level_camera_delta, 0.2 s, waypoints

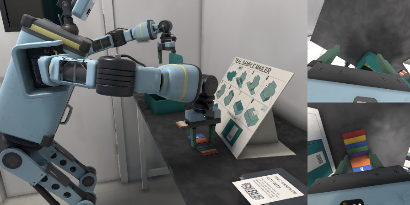R 154 391 759, 0 100 0, -96 0 -28, 56. L 70 203 1457, 1 100 0, 61 -1 -79, 110. Base. Camera 1235, -1 30 95, 100 5 0

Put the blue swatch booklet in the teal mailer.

R500500500500500500496 B500500500
